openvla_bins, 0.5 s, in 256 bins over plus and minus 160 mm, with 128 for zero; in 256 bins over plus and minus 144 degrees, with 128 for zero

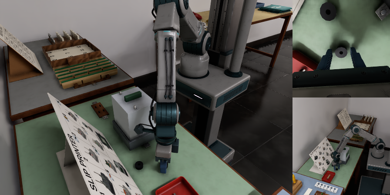R 63 233 718, 3 83 55, 18 -55 82, 45. Base. Camera 610, -2 -83 -55

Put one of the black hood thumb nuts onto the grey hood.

128 129 129 128 128 128 11 128 128 128
